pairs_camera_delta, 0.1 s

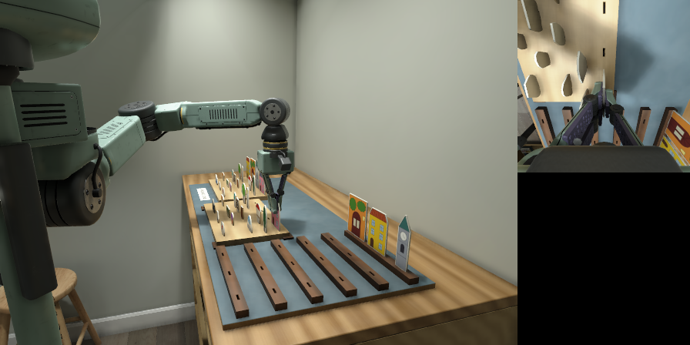R 45 87 850, 2 97 23, 96 -8 26, 2. Base. Camera 369, -1 -97 -23

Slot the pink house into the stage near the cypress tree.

position x=+0 y=+1 z=+0 grip=+11 | base forward=+0 left=+0 turn_left=+0.0
